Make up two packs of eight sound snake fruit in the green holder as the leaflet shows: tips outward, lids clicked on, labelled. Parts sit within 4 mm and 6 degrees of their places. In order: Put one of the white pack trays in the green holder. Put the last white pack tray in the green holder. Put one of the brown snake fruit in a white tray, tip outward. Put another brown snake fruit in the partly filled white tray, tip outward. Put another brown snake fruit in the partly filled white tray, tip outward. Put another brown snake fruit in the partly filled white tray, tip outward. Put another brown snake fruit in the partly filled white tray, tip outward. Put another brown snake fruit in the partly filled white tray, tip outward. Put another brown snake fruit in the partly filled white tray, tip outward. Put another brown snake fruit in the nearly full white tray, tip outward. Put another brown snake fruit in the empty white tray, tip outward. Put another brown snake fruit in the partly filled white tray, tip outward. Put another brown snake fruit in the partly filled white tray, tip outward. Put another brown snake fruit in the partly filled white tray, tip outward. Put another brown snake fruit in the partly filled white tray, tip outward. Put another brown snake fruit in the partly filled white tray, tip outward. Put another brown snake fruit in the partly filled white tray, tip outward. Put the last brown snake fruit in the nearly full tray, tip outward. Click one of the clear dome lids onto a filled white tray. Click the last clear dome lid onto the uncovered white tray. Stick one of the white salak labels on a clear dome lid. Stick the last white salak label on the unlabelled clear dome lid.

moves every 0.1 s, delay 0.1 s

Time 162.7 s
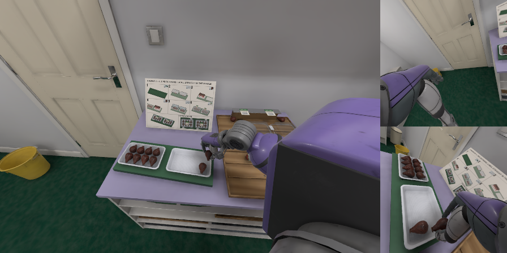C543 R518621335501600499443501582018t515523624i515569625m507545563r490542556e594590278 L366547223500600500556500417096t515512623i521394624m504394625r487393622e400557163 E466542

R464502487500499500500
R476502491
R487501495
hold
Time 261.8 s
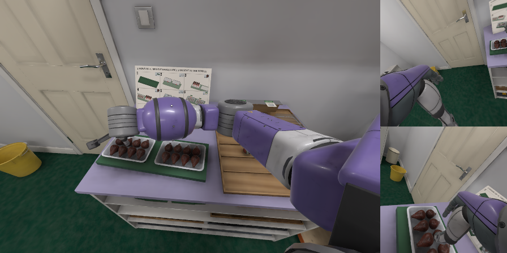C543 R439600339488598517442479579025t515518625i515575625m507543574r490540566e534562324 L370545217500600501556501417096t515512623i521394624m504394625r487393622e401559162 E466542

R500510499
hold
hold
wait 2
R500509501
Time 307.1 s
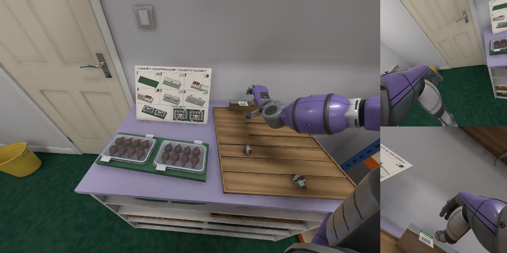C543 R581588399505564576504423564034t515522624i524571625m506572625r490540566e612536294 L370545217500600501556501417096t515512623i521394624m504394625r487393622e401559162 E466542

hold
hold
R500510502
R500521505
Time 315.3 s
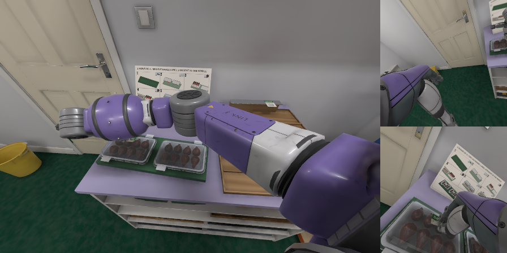C543 R435605344501600506524494597000t515537624i524549625m507551625r490541560e504551316 L369545217500600501556501417096t515512623i521394624m504394625r487393622e401559162 E466542

hold
hold
hold
R499502498498500500500
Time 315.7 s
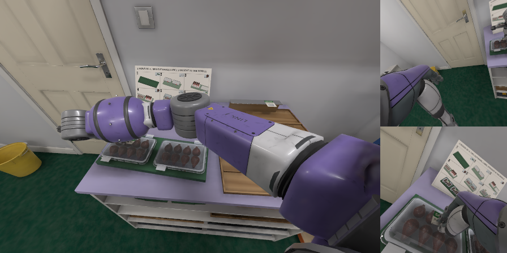C543 R435606343501600505524495597000t515537624i524549625m507551625r490541560e504552316 L369545217500600501556501417096t515512623i521394624m504394625r487393622e401559162 E466542

R499505497496500500500
R499508497496500501500
R500508498497500501500
R500506498
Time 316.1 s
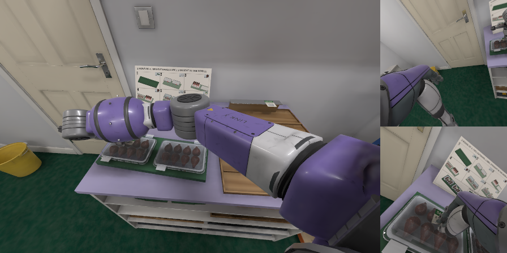C543 R434608343500600501524499597000t515538624i524549625m507552625r490541560e504553316 L369545217500600501556501417096t515512623i521394624m504394625r487393622e401559162 E466542

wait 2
Rt501501500i499499500m500498500
Rt500499500i500499500m500499500
Ri500501500m500501500
Rt500497500i500501500m500501499
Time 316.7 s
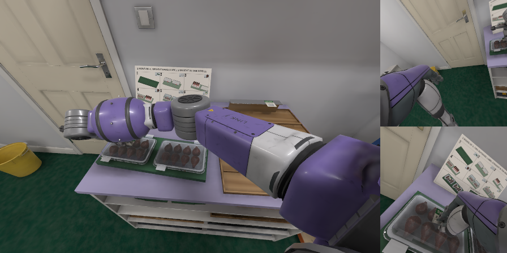C543 R434608342500600500524500597000t515539623i525551626m507553626r490541560e504553316 L369545217500600501556501417096t515512623i521394624m504394625r487393622e401559162 E466542

Rt500496500i500502500m500502499
Rt500495501i500503501m500503500
Rt501489501i500514499m500511500r500499502
Rt501481501i499523498m500518500r500499504
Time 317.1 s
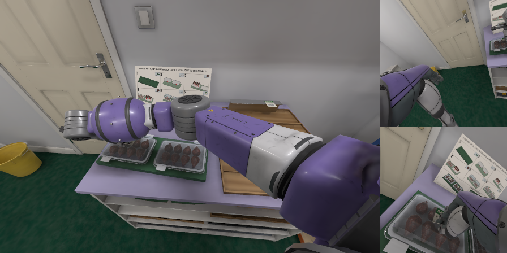C543 R434608342499600500524500597004t514535624i524552626m507558625r490541560e504553316 L369545217500600501556501417096t515512623i521394624m504394625r487393622e401559162 E466542

Rt502473500i501533497m499518500r500499504
Rt502471498i498533496m499519500r500500503
Rt501477498i499514499m499515500r500500502
Rt500496500i499498502m499511501
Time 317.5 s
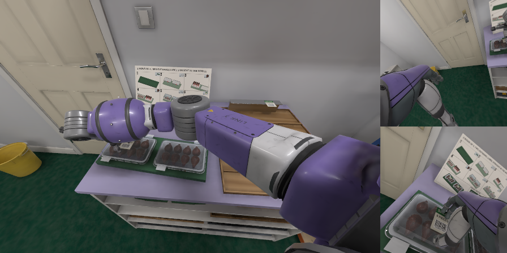C543 R434609342500600500524500597063t516504623i523587622m506578624r490540565e504553316 L369545217500600501556501417096t515512623i521394624m504394625r487393622e401559162 E466542

Rt500508501i501491503r500500501
Rt500512501i501493502
Rt499509501
Ri500498501m501501501
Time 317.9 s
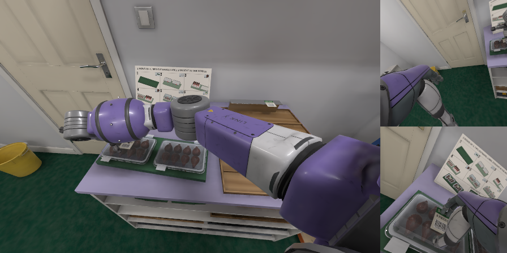C543 R434609342500600500524500597052t516513624i524579625m505582625r490540566e504553316 L369545217500600501556501417096t515512623i521394624m504394625r487393622e401559162 E466542

Rm501500501
Ri500498501m501499501
Rt500501500i500498500m501498501
Rm500498501
R500500500m500497501e500496502
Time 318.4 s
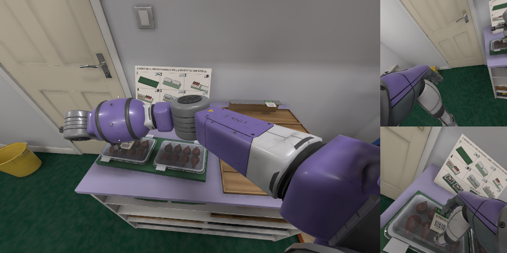C543 R434609342500600501524499597049t515515625i524577626m506581626r490540566e504553316 L369545217500600501556501417096t515512623i521394624m504394625r487393622e401559162 E466542

R500496499
R499494496498500500500i500501500m500496500
R498494492495500501500m500498499
R497496487492500502500
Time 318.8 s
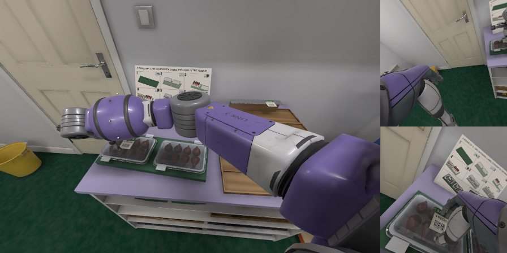C543 R434606340499600497524503597047t515516625i524577626m506578626r490540566e504551316 L370545217500600501556501417096t515512623i521394624m504394625r487393622e401558162 E466542

R497497485490500503500
R497498486490500502500
R498499488490500502500
R498501491493500502500
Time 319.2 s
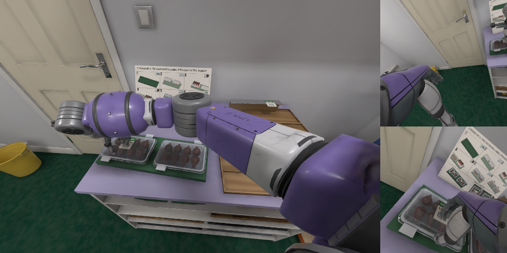C543 R433605333496598483524518596047t515516625i524578626m506578625r490540566e504552316 L370545217500600501556501417096t515512623i521394624m504394625r487393622e401558162 E466542

R499504496496500501500
R499505498
R500503499
hold
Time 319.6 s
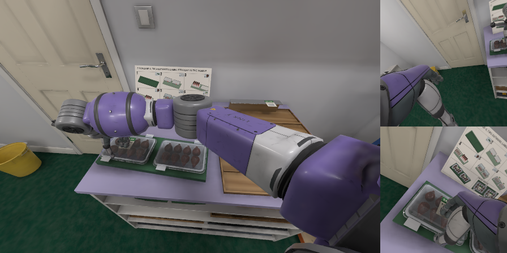C543 R432607332495598480523521595047t515516625i524578626m506578625r490540566e505553316 L370545217500600501556501417096t515512623i521394624m504394625r487393622e401558162 E466542

hold
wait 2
R500492500
R500483501501500500500
R501476505505500499500
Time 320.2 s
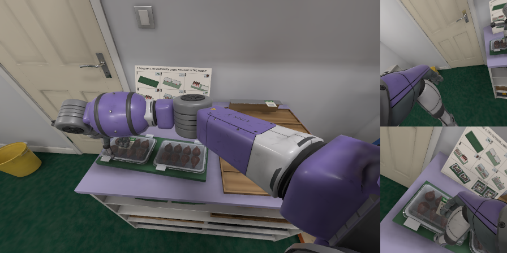C543 R432604332495598480523521595047t515516625i524578626m506578625r490540566e505551317 L370545217500600501556501417096t515512623i521394624m504394625r487393622e401558162 E466542

R502474510508500498500
R501475511509500498500
R501481510508500498500e498485501
R501490505
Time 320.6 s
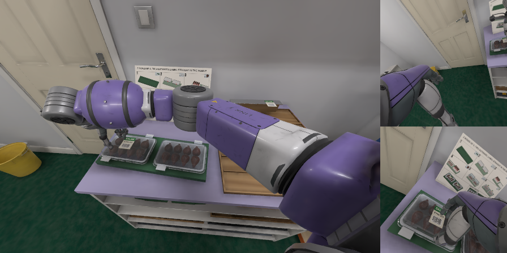C543 R433594336497600491524510597047t515516625i524578626m506578625r490540566e504545318 L370545217500600501556501417096t515512623i521394624m504394625r487393622e401558162 E466542

hold
hold
hold
B499499500
B495496498
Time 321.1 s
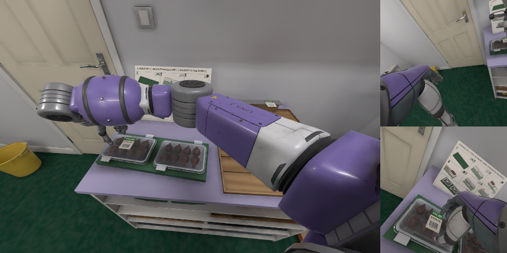C543 R433593337498600493524508597047t515516625i524578626m506578625r490540566e504544318 L370545217500600501556501417096t515512623i521394624m504394625r487393622e401559162 E466542

B486490495
B475483491
B466476488
B459471486
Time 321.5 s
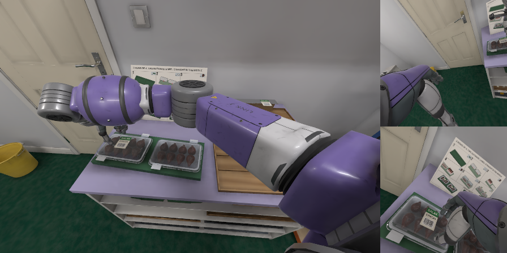C543 R434593337498600493524508597047t515516625i524578626m506578625r490540566e507544317 L370545217500600500556500417096t515512623i521394624m504394625r487393622e404559161 E466542

B454468484
B454468484
B454468484
B456470485
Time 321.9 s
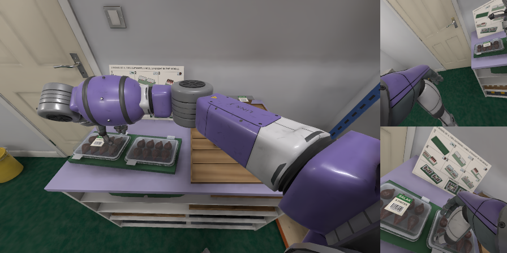C543 R433593337498600493524508597047t515516625i524578626m506578625r490540566e507545317 L370545217500600501556501417096t515512623i521394624m504394625r487393622e404559161 E466542

B462473487
B469478489
B479485492
R498501501 B489493496
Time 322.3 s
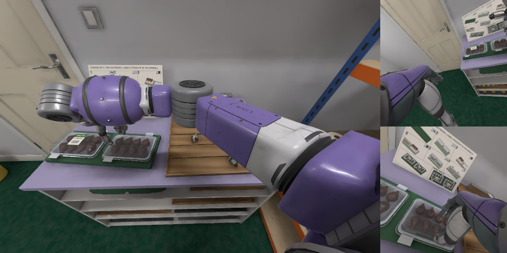C543 R433593337498600493524508597047t515516625i524578626m506578625r490540566e504545318 L369545217500600501556501417096t515512623i521394624m504394625r487393622e401559162 E466542

hold
hold
hold
hold
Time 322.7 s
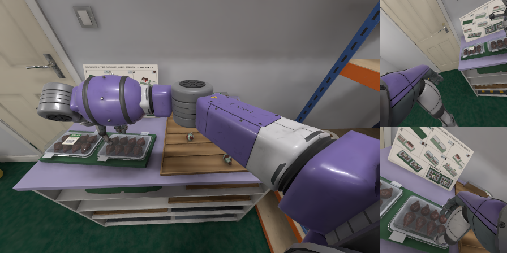C543 R433593337498600493524508597047t515516625i524578626m506578625r490540566e504544318 L370545217500600501556501417096t515512623i521394624m504394625r487393622e402559162 E466542

hold
hold
hold
R505499513502499499500t500503500i500496500m500496500
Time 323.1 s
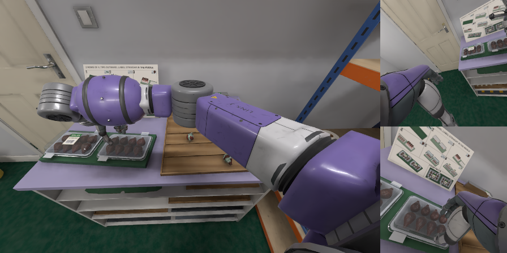C543 R433593337498600493524508597047t515516625i524578626m506578625r490540566e504544318 L370545217500600501556501417096t515512623i521394624m504394625r487393622e401559162 E466542

R511497527505498499500t500505500i500495500m500495500
R516496539507498499500t500505500i500495500m500495500
R519496545509498498500t500501500i500499500m500499500
R523496549510497498500t500504499i500497499m500498499r500500499
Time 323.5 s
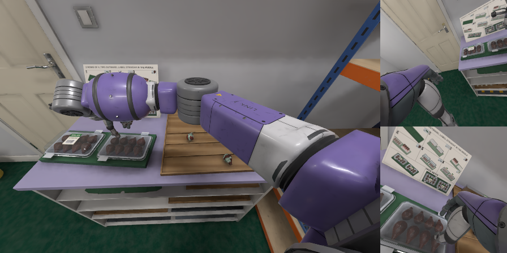C543 R438592350500600500522500598037t515520625i524573626m506573625r490540566e510543321 L369545217500600501556501417096t515512623i521394624m504394625r487393622e401559162 E466542

R525496548510497498500t500502500i500499500m500499500r500500501e524494512
R527496547510497499500t500503500i500498500m500498500r501500500e525494512
R529497546510497499500t500503500i500498500m500498500r500500498e527496511
R532497545510497499500t499500500i500500501m500499500r501500500e529498510
